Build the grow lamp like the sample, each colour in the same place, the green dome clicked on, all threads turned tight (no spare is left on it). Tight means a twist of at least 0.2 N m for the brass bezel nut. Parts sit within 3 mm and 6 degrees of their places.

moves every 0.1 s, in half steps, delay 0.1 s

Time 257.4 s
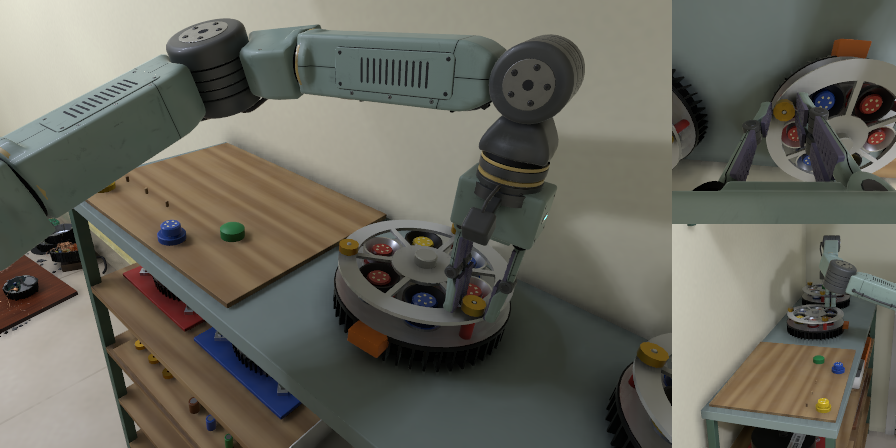C530 R546583355499600500408499539030e466532395

R500500500500388500500
R500498500500388500500e498494499
R500498500500386500500
R500500500500384500500e498494499
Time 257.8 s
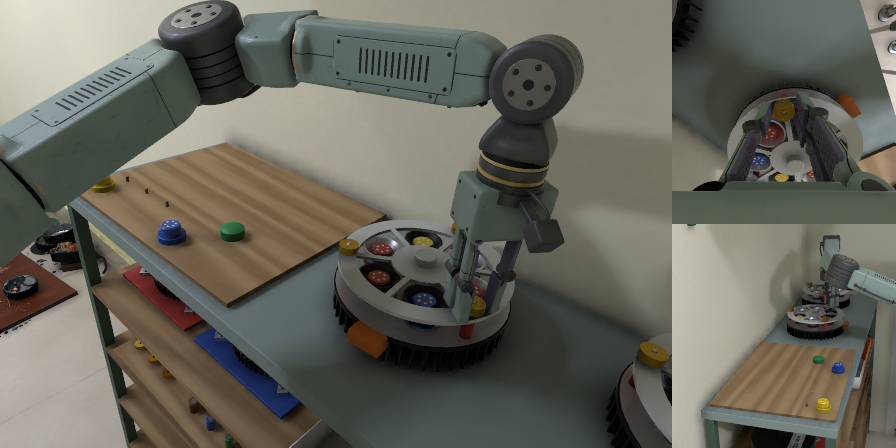C530 R546583355499600500405499470030e465530395

R500500502502384500500e500504502
R500500500500386500500
R500502500500386500500e500502502
R500500500500386500500e502504501
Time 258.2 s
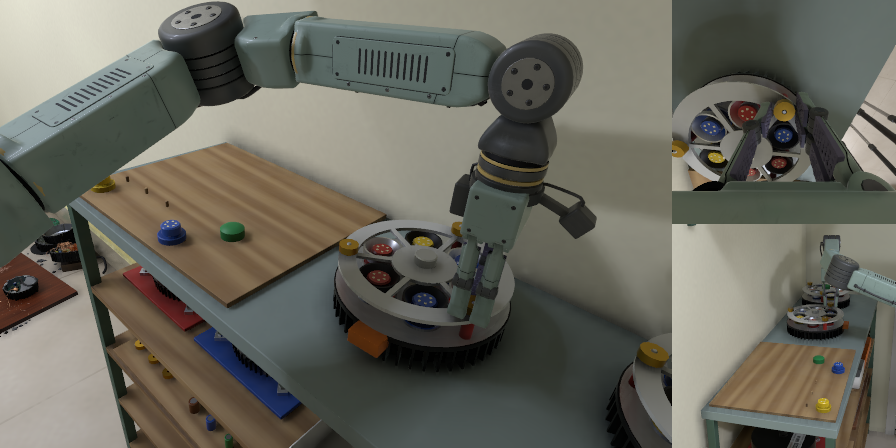C530 R546583355500600500459500409030e465529395

R500500500500386500500
R500500500500386500500e502504500
R500500500500386500500
R500500500500388500500e501498498
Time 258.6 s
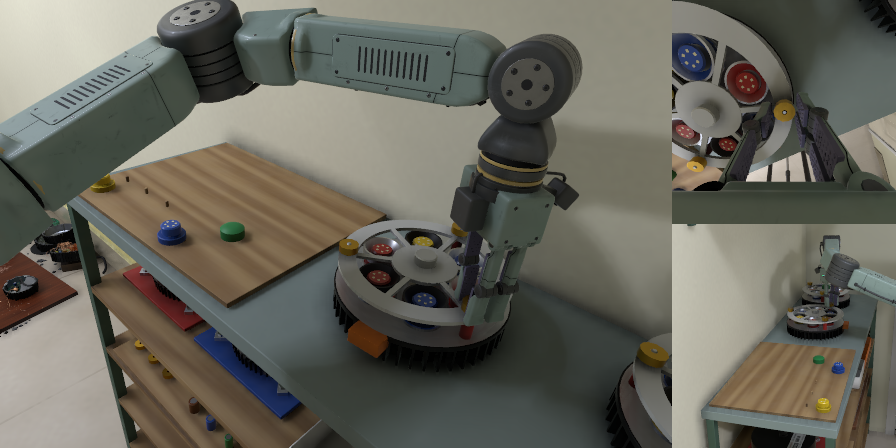C530 R546583355500600500539500408030e465529395

R500498500500386502500e502506501
R500500500500386500500
R500502500500388500500e498492499
R498500500500386500500e500500500
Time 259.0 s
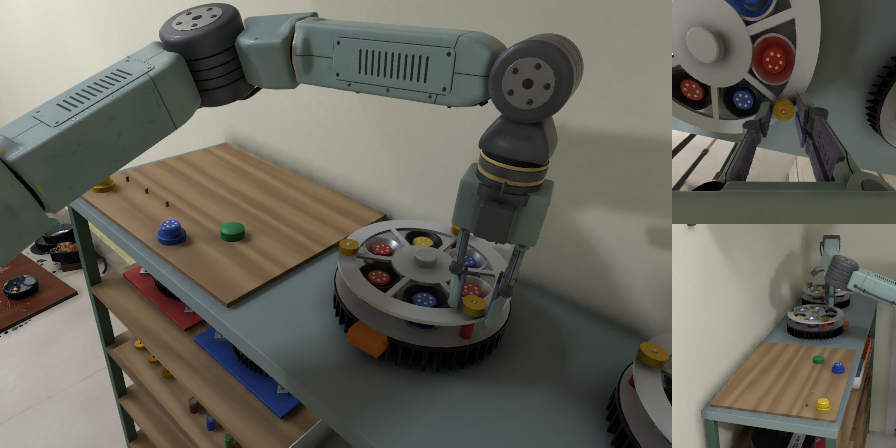C530 R546583355500600500594500466030e465529395

R500500500500388500500e502502500
R500500500500386500500
R500500500500392500500
R500498500500432500500
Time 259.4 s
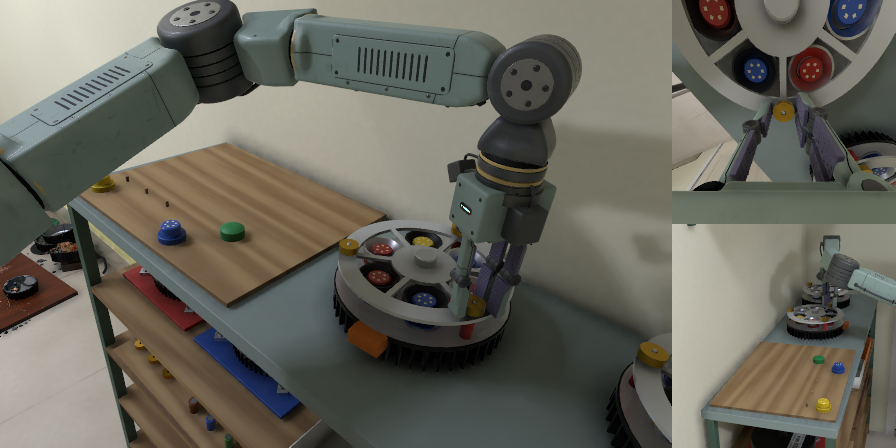C530 R546583355500600500584500555030e464526394

hold
hold
hold
R500500500500546500492
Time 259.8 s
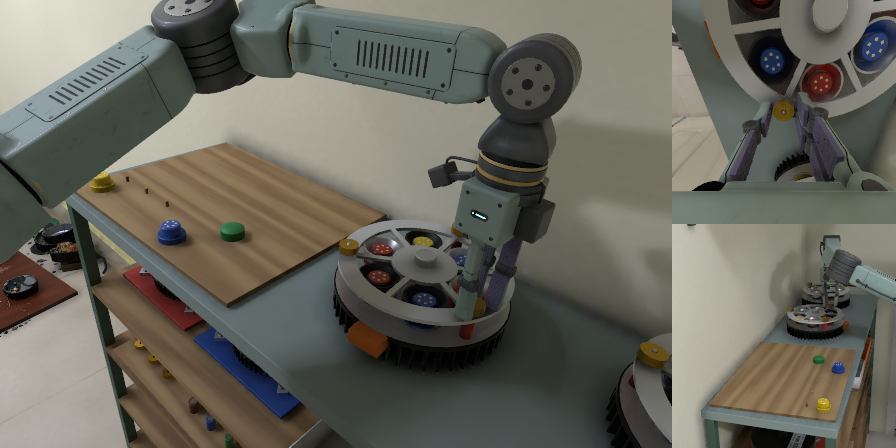C530 R546583355500600500571500570030e464526393

R500502500500592500500
R500502500500612500500
R500500500500610500500
R500500500500614500500
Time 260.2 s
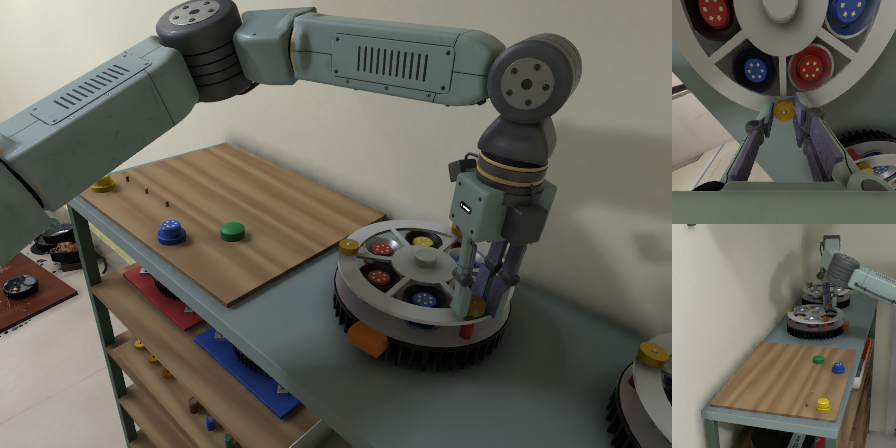C530 R546583355500600500597500526025e465529395

R500500500500614500497
R500500500500612500500
R500500500500612500500e508530506
R500500500500614500500
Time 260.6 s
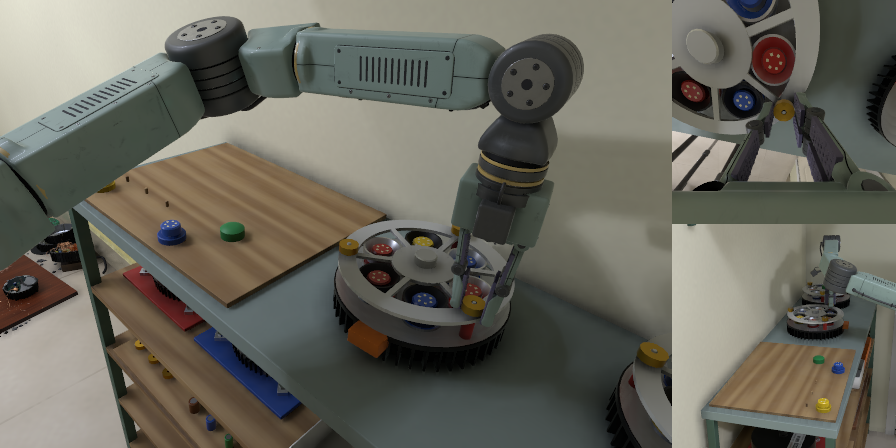C530 R546583355500600500584500446024e466534396

R500500500500614500500
R500500500500612500500
R500500500500614500500
R500500500500614500500e502504500
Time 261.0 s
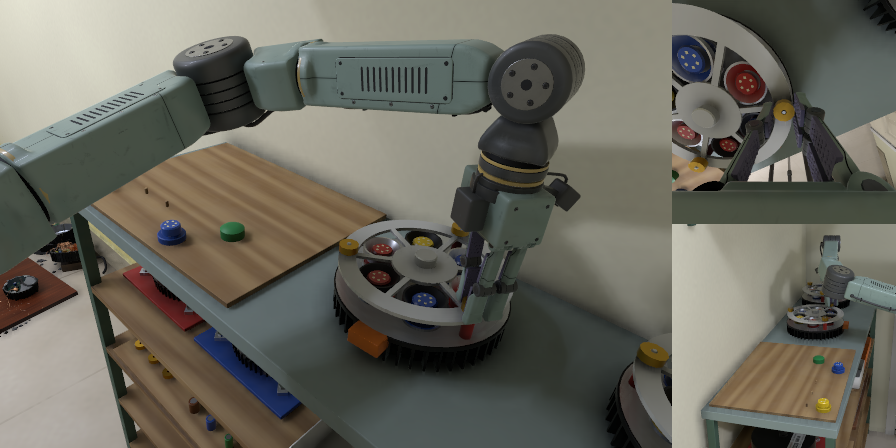C530 R546583355500600500518500402024e467539397

R500500500500614500500e498492499
R500500500498614500500
R500500500498614500500
R500500500500614500500e500500500
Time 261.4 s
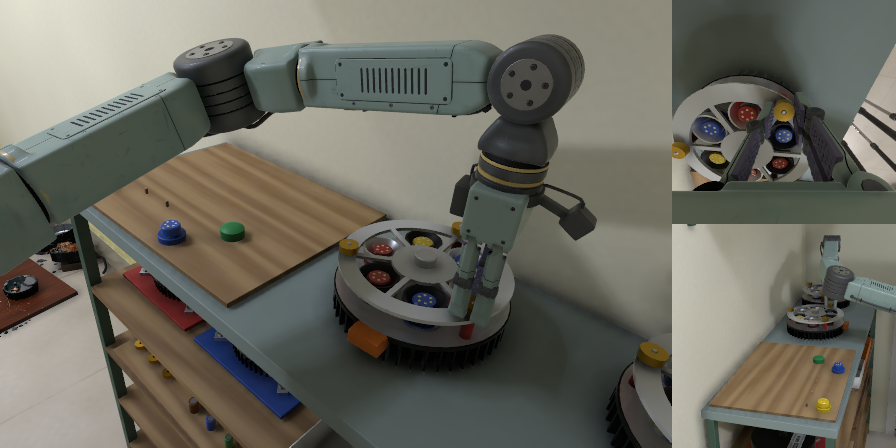C530 R546583355500600500440500420024e467540397

R500500500500614500500e498488499
R500500502500612500500
R500500502500612500500
R500500502500612500500e500500500
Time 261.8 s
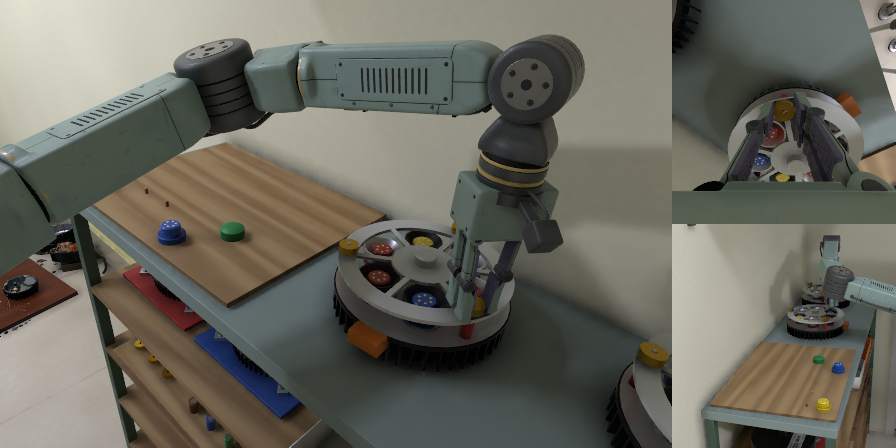C530 R546583355500600500400500491024e467540397

R500500500500614500500e498490499
R500500502500614500500
R500500502500612500500
R500500500500612500500e498498500
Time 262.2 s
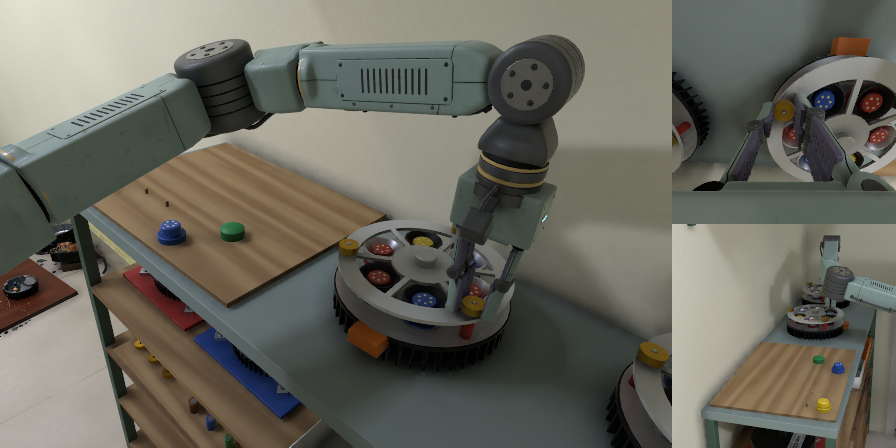C530 R546583355499600500425500567024e468540397

R500500500500614500500e496488499
R500500500500616500500
R500500502500598500506
R500500500500520500500
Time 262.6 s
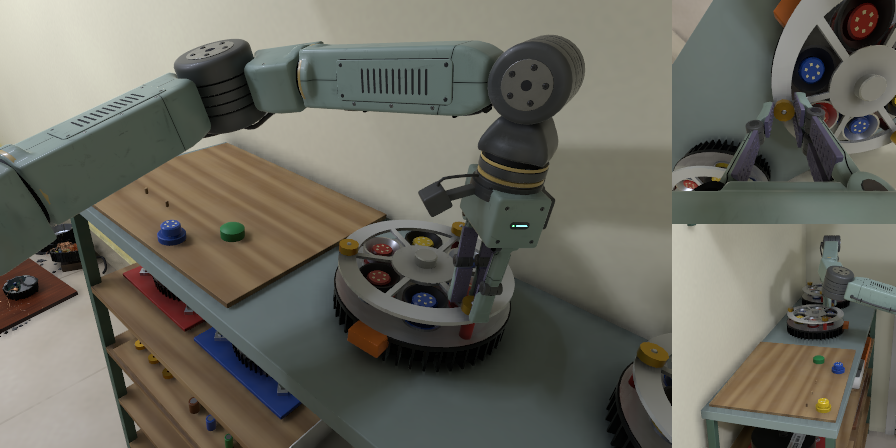C530 R546583355499600500499500600024e468540397

R500500500500438500500
R500500500500394500500
R500500500500388500500
R500500500500386500500
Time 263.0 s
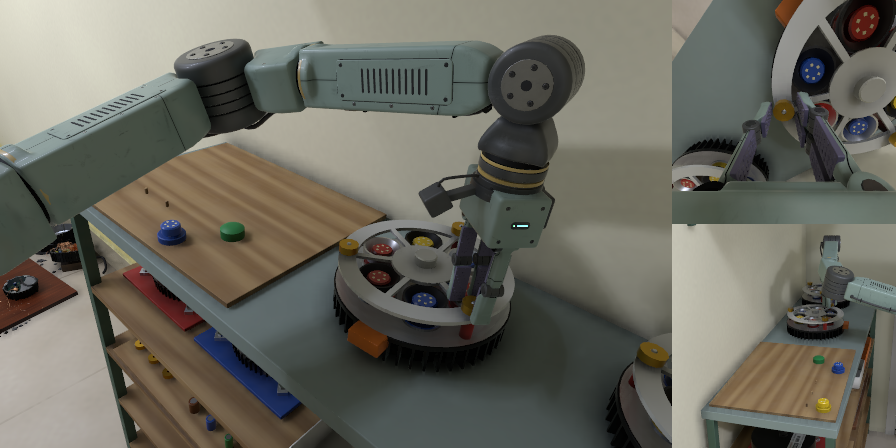C530 R546583355499600500477500597031e467539396

R500500500500386500500
R500500500500388500500
R500500500500388498500
R500500500500386500500e490470494
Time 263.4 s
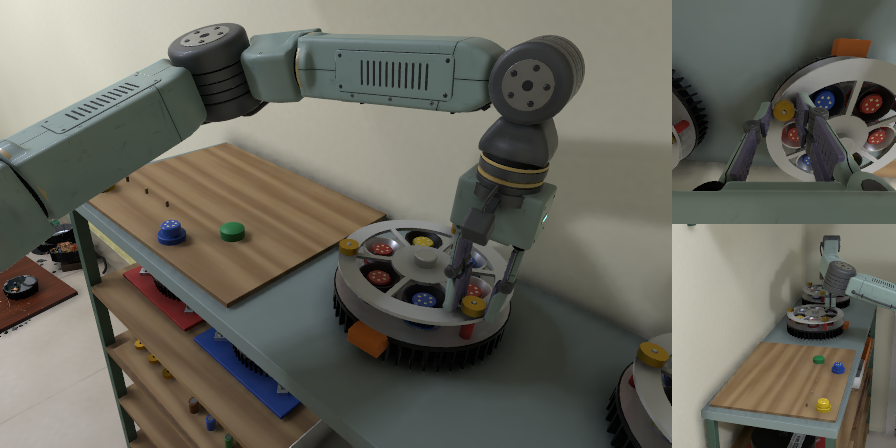C530 R546583355499600500413499549031e466535396

R500500500500386500500
R500500500500386500500
R500500500500386500500e500500500
R500498502500386500500
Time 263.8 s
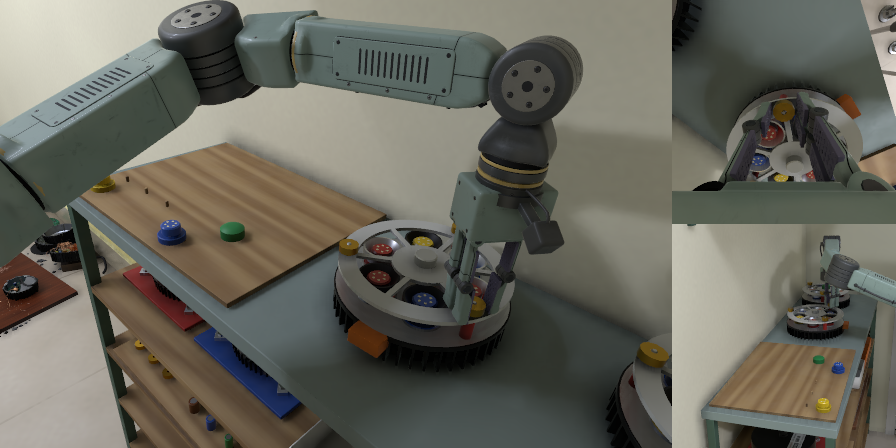C530 R546584355500600500405500469031e465529394

R500500500500386500500e500504502
R500500500502386500500e500504502
R500500500500388500500
R500500500500388500500e502506501
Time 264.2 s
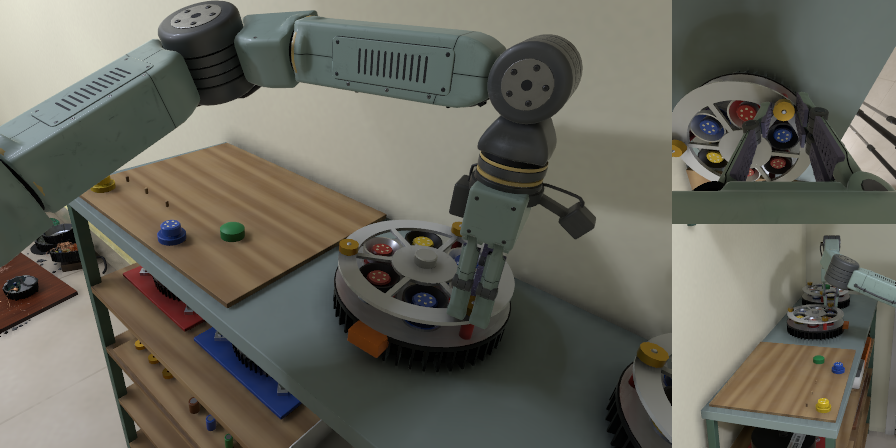C530 R546583355500600500460500409031e465530395

R500500500500386500500
R500502500500388500500e500500500
R500500500500386500500e499504502
R500498500500388500500
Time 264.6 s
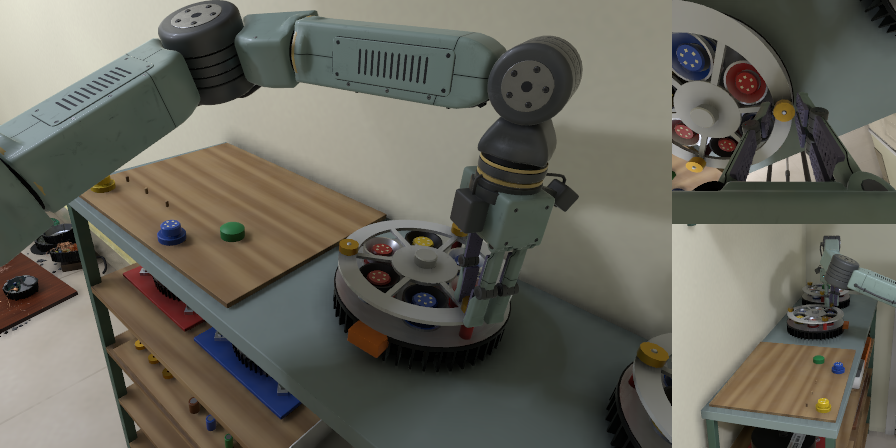C530 R546583355500600500549500413031e465530395

R500500500500388502500e499492496
R500500500500388500500e502506501
R500500500500388500500
R500500502500386500500e500500500
